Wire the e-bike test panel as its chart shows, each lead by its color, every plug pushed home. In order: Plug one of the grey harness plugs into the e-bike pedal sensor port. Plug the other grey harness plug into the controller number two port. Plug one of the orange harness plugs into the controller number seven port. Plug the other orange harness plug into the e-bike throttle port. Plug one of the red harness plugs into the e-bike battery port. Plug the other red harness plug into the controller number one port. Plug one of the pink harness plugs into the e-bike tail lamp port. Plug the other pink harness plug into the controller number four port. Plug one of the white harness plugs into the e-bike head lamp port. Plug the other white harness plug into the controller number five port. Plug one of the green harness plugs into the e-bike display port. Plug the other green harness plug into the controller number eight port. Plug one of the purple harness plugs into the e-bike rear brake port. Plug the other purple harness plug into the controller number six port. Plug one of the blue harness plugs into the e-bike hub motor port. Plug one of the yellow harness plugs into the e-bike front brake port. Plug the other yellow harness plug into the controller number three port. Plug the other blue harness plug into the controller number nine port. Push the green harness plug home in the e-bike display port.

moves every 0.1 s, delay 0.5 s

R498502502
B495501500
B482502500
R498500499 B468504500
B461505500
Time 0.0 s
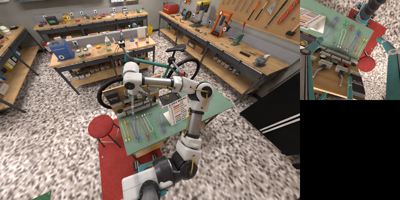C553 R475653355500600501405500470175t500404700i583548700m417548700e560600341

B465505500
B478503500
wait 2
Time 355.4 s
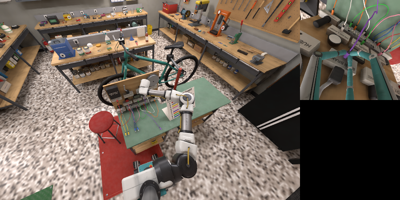C553 R473719434481590539410500456004t500482698i504501700m497502699e560646360

R495500507i462479477
R494500509
R493500510
R493500511
R493500512
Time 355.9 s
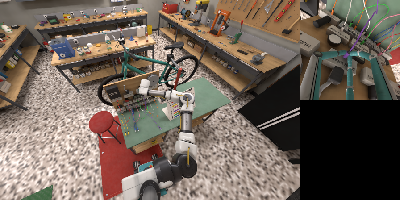C553 R473719434481590539410500456004t500482698i504501700m497502699e560646360

hold
hold
R494500508
R494500507
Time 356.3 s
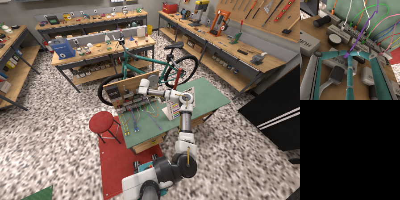C553 R472719436482590538410500457004t500482698i505501700m498501699e557646361

R495500505
R496501503
hold
hold
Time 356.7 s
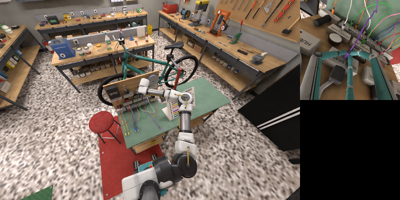C553 R472719437482590539410500457004t500482698i505501700m499502699e556647361

hold
Rt500495500i493498497m504498498
Rt500489500i501502500m496502501
Rt500490499
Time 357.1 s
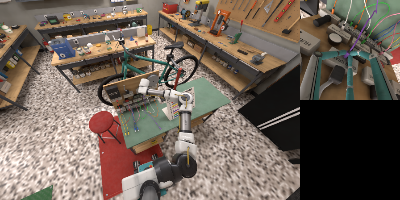C553 R472719436482590539410500457004t500482698i505501700m498501699e557647360

Rt500492500m495504501
Rt500501500m491505501
Rt500504501m488505501
Rt500505500m487504502
Rm485504503
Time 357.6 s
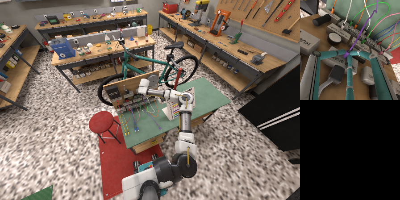C553 R472719436481590539410500456013t500472697i508502701m498502699e558647360

Rt500501500i498500499m483503505
Rm484502504
R496499505500500500500m485501504
R496499505m485500504
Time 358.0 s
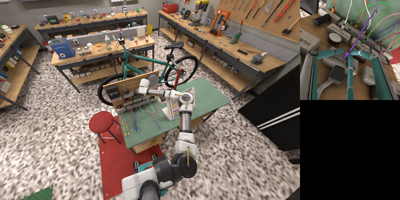C553 R472719436481590539410500456013t500473698i508503700m497503698e558647360

Rm486499504
hold
R497497503m491499501
R498492500m491499501
R501486491
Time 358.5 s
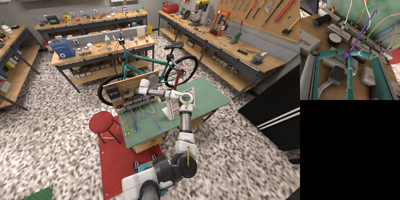C553 R472719436481590539410500456013t500475698i506503700m494503700e558647360

R506482480e534479488
R514485468497505501500
R522491459493514502500t500498501
R528502453488527504500t500497501
R531512450484539505500t500497501
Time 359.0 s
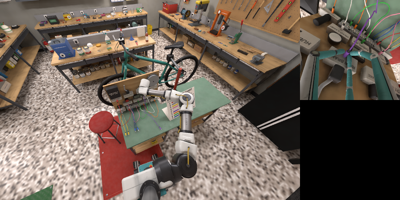C553 R472717434481590540410500456016t500475698i506503700m488501701e560646359

R532522451481549505500e532497487
R533529453481554504500e526498489
R533537456482557501500e522501491
R532544460484558499500e519507493
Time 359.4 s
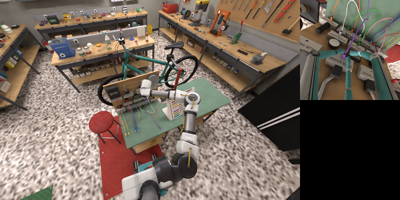C553 R479713421484592537405495469019t500473699i506503700m485502702e570642356

R531549463486559497500e515510495
R531552465488560494500e513512496
R531551465491560492500e513514496
R532553465493559489500e510514497
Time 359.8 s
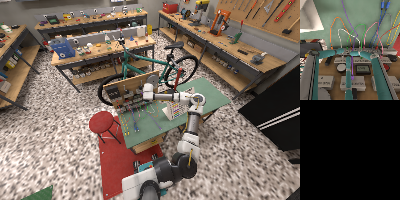C553 R492721403496597523405489529020t500472699i506503700m485502702e575643354

R531553466495559487500
R530554467497558484500
R528553469499555483500
R525552472502551482500
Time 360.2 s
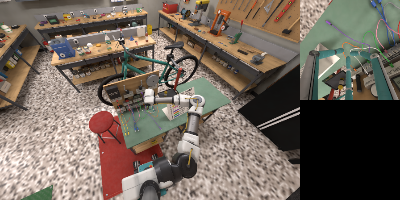C553 R504738389511599505447502585020t500472699i506503700m485502702e576648355

R523549475503547481500e500517500
R521547477504543481500
R517541482504536483500
R512532487504527486500
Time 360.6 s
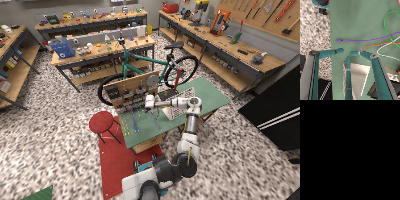C553 R517758375527595486521508597020t500472699i506503700m485502702e574655356

R507521493503517491500
hold
R500505500
hold
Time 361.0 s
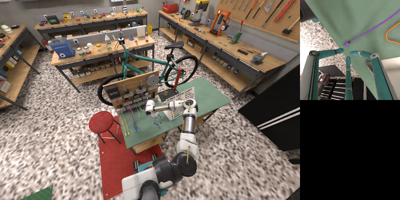C553 R525772366537589474565495576020t500472699i506503700m485502702e570663357

hold
hold
hold
R499501501
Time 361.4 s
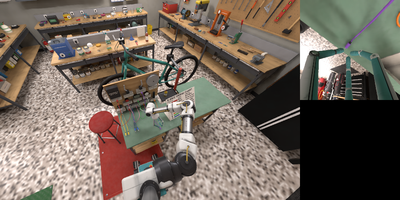C553 R527776364539588472572490569020t500472699i506503700m485502702e568666357

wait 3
R500507501500502499500
R501513500500505499500
R502520499500507500500
R503523500500508500500
R503522500500506500500
R501520500
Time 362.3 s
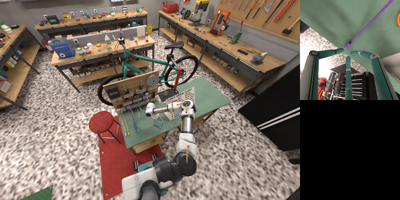C553 R527776364539588472572490568020t500472699i506503700m485502702e568666357

R499516501
R499514501
hold
R499506502
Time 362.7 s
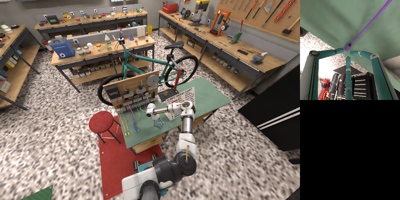C553 R528782363537587469577490563020t500472699i506503700m485502702e568670357

hold
Rt500499501
hold
Rt500497502
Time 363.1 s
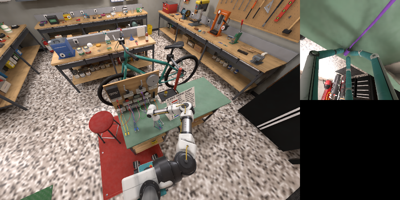C553 R528787363536587468578490562020t500472699i506503700m485502702e567673357

Rt500504500i496498500m512500498
Rt500505500
Rt500506500
R500504502t500505500m504499499
R500505502t500505500m504499499
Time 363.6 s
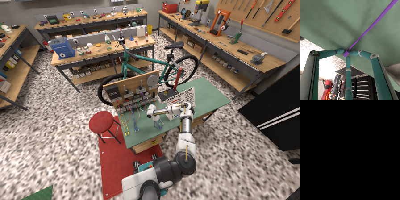C553 R528787363536588468578490562020t500472700i506503700m485502702e567673357

R500506502t500501500
Rt500507498i489494495m512494495
R500506502t500514495i480489490m521489490
Rt500519493i474486486m527486486
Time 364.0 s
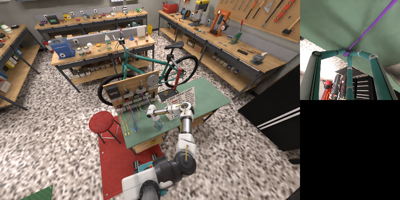C553 R528787363536588468578490562009t500478700i504502700m494502701e567673357

Rt500518494
hold
hold
hold
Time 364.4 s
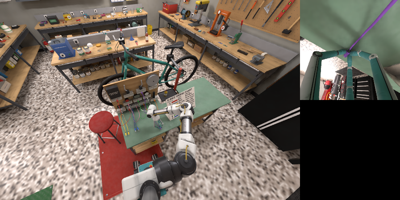C553 R528787363536588468578490562006t500481698i504501700m495501700e567673357

hold
R500503502
R500501502
hold
R500500501
R499499501t500510498i482490492m519491491
R498497501
R495492501500501500500t500511497e512486498
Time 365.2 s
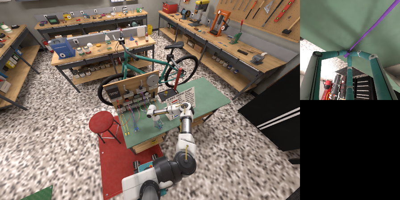C553 R528787363536588468578490562004t500482698i503502699m496501700e568673357

R490486501500502500500
R477482498500503500500
R462483495499504500500
R445486491499505500500
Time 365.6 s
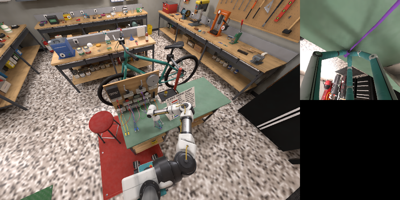C553 R528787363536588468578490562005t500481698i503502700m496501700e568673357

R433490489499506500500e468497508
R425492487499506500500e459498508
R424494487499506500500e457500506
R426495489499506500500e456501504
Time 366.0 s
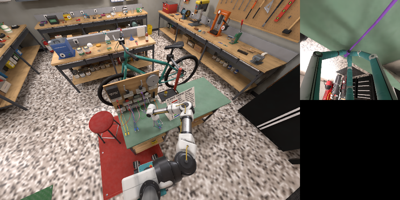C553 R524782362535588468580490560005t500481698i503502700m496501700e565670358

R431498493499506500500e456502502
R437502500499506500500
R444506507499505500500
R449509512499504501500
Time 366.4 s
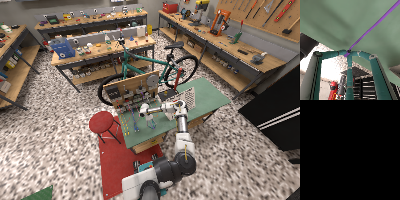C553 R501778358533587464583491554005t500481698i503502700m496501700e548672361

R454511515499503501500
R463512514500503501500
R474513511
R485513508
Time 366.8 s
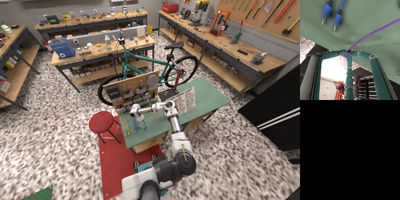C553 R479777355531587461587491548005t500481698i503502700m496501700e530675360

R492513505
hold
hold
hold
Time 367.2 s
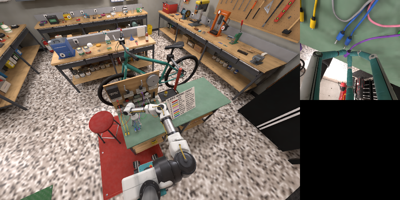C553 R465780359528586458589492545005t500481698i503502700m496501700e517680356

R498503503
hold
R498503503500500499500
hold
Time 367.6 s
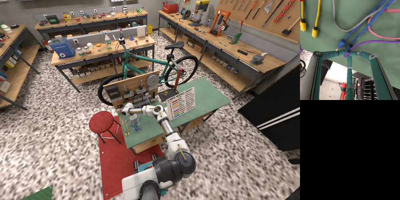C553 R463783359528587459589492545005t500481698i503502700m496501700e515682355

R497502502
hold
Rt500508498i486492493m515493493
R497503502t500505499i489494495m512495495
R497504502t500503499i491495496m510496496
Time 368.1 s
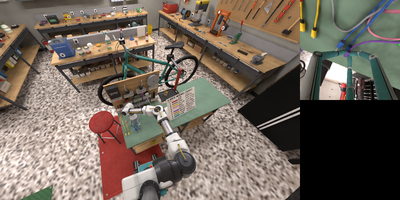C553 R463783359528587459589492545005t500481698i503502700m496501700e515682355

R497505502t500503500i492496497m508497497
R497505503t500502500i493496497m507497497
R497506503
hold
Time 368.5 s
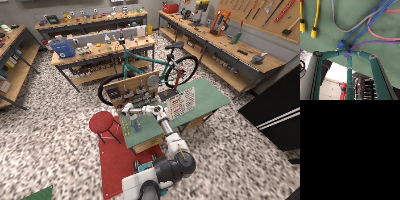C553 R463783359528587459589492545006t500481699i504502700m495501700e514682355

Ri494497498m507498497
Ri495497498
Rt500502499
Rm507498498
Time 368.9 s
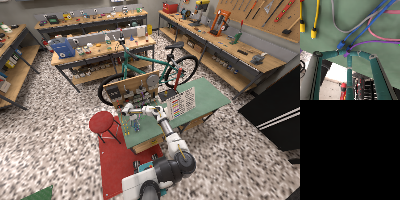C553 R463784359528587459589492545007t500479699i504502700m495501700e514683355

R498504502
Rt500502500i496498498m506498498
R498504502
R498505502
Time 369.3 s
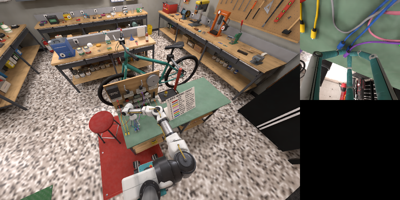C553 R463784360528587459589492545007t500479699i503502700m494501700e514683355

Ri496498499
hold
Rm506499498
hold
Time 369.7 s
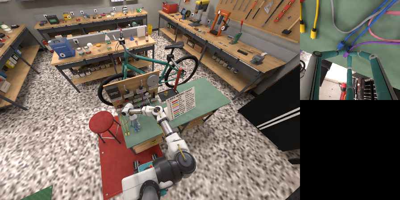C553 R463784359528587459589492545008t500479699i504502699m494501700e514683355

hold
hold
hold
hold
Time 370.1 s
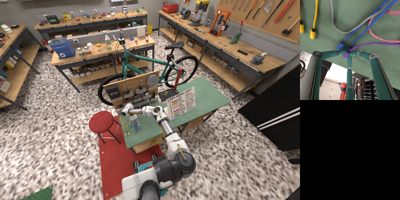C553 R463785359528587459589492544008t500479699i504502700m494502700e514683355

hold
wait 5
R497498503t500506498i491495496m510496496
R498493502500499500500t500510497i485492493m516492493
R501486501500494503500t500513496i482490491m520490491e524477512
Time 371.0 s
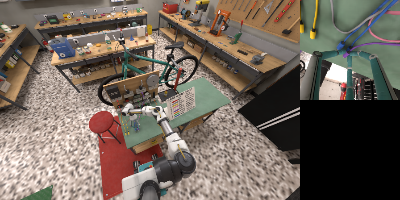C553 R463785359528587459589492545008t500479699i504502700m494502700e514683355

R505480498500487507500i482490491
R509471496501476512500
R513465493501465517500
R516458492502456520500
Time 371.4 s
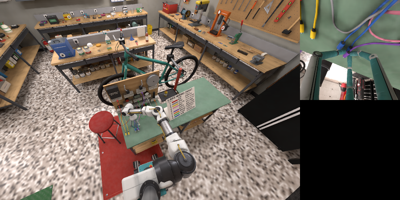C553 R463783359529587459589492545006t500480699i503502700m495501700e514683355

R518456491502450520500e563459510
R520456493503447518500t500514496i480489490m521489490e558458506
R522459497504445516500t500512497i482490492m519491491
R526463503505445513500t500513496i481489491m520490490
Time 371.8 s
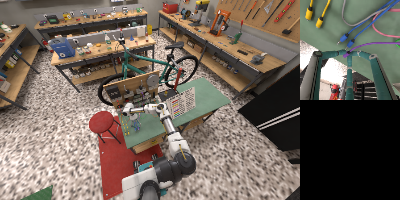C553 R466775358527591467576501565005t500481698i503501699m495501700e525674359

R530466508506444510500t500512496i482490491m519490491
R533469513507444507500e559470490
R535472517509443504500e561471486
R534477520510443502500e559476484
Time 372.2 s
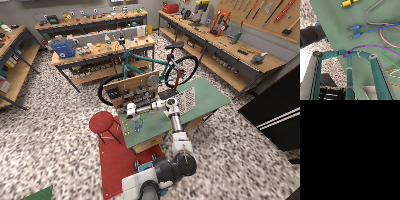C553 R473759357520597486524509597005t500481698i503501699m495501700e543661362

R532482522511444499500e558483481
R527488526512444496500e551487481
R522497529513445493500e544493482
R515506532514445490500e535498485
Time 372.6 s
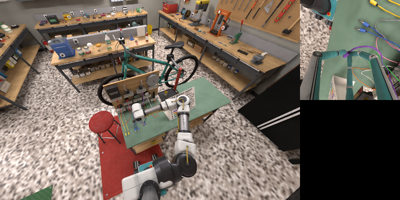C553 R483747362512599506458500591005t500481698i503502699m495501700e561653360

R510514536516446488500e530501487
R504523541517447486500i481489491m520490491e522508490
R499530546517451485500t500514496i479488489m523488489e519520493
R492536550513462487500t500516495i476487488m525487487e507527497
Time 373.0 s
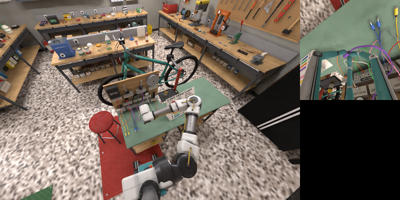C553 R493743373503596527408492538005t500481698i503502699m495501700e576650355

R485539551509475490500t500517495i475486487m526486487e494524503
R477541550506485494500e481521508
R472541547505490496500e474517510
R468540546504492496500e470517510
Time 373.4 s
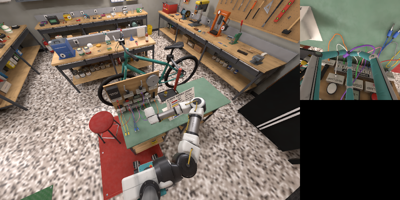C553 R494750388495589545403506478005t500481698i503501699m495501700e580653353

R468538545504493497500e471518508
R469532547503495498500e473516506
R472525547502497499500e474511505
R473519542
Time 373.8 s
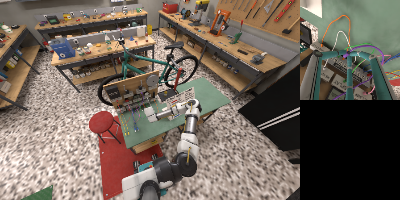C553 R488761403493587550409515461005t500481698i503501699m495501700e572661357

R474517533
R476518520t500517494
R479520511t500515495i477488488m523488488
R484518508t500517495i475486487m525487487
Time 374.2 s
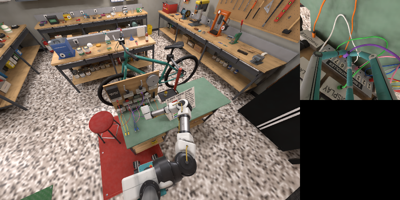C553 R478772418492585552413519455005t500481698i503501699m495501700e557668360

R489514509
R493509508t500517494
hold
hold
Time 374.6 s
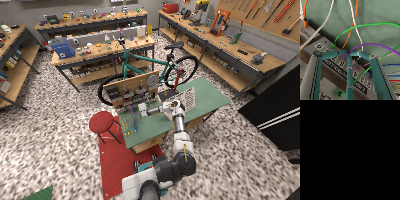C553 R470777426492585553413520455005t500481698i503501699m496501700e547672361

hold
hold
hold
hold
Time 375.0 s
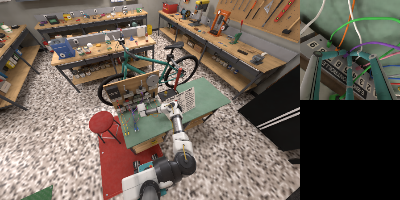C553 R468780428491584553413519455005t500481698i503501699m496501700e544675361

hold
hold
R498504504501498500500
R498505507503497500500t500521493i470484483m530484483
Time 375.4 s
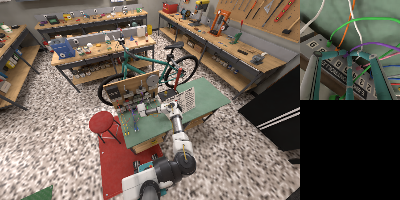C553 R468780428491584553413519455005t500481698i503501699m496501700e544675361

R498506508503497500500t500522492i469483482m531483482
R497504508
R496503509t500522492m532483482
R495502509
R495502509
R495501509
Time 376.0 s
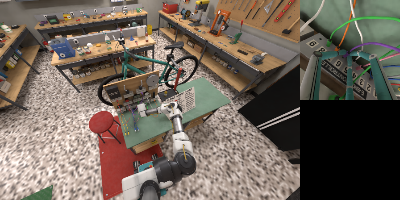C553 R468781430489583555414520453004t500481698i503501699m496501700e545676360

R496501509
R496501508
R497501506
R497502504
